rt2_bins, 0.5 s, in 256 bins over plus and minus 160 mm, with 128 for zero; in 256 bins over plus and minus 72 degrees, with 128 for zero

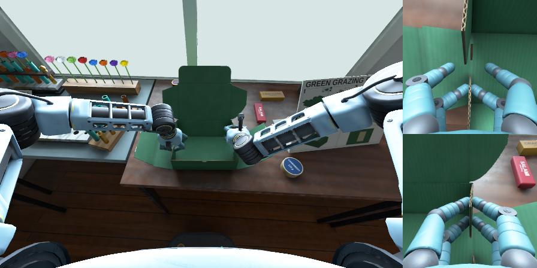R 536 -133 73, 78 2 -63, 2 -100 -1, 0, tips 19 -4 130, 19 8 130, -19 8 131, -19 -4 131. L 479 112 50, 20 0 -98, 1 -100 0, 45, tips 19 31 131, 19 -31 131, -19 -7 125, -19 7 125. Base. Head 0 54. Camera 127 -1 618, 59 0 -81, 0 -100 0

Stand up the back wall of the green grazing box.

0 128 128 128 128 128 128 255 128 128 128 128 128 128 128 128 128 128 128 128 128 129 128 128 128 128 150 128 128 128 128 128 128 128 128 128 128 128 128 128 128 128 128 128
